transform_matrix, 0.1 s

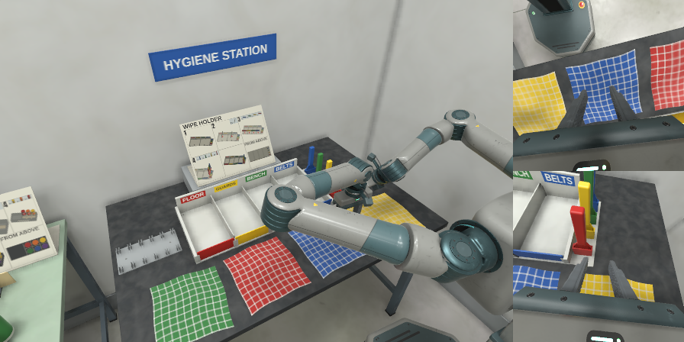R 620 67 104, 63 4 -78, 7 -100 0, 48. L 416 265 138, 0 0 -100, -1 100 0, 52. Base. Camera -190 832 982, 75 -27 -60, -36 -93 -4
right matrix: 0.774 0.070 0.629 0.620 0.054 -0.998 0.044 0.067 0.631 0.000 -0.776 0.104; gripper: 0.048
left matrix: -1.000 -0.006 0.003 0.416 -0.006 1.000 0.004 0.265 -0.003 0.004 -1.000 0.138; gripper: 0.052
base: 0.000 0.000 0.000

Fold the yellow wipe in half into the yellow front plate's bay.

right matrix: 0.890 0.056 0.453 0.614 0.048 -0.998 0.030 0.044 0.454 -0.005 -0.891 0.095
left matrix: -1.000 -0.014 0.002 0.407 -0.014 1.000 0.002 0.205 -0.002 0.002 -1.000 0.128; gripper: 0.049
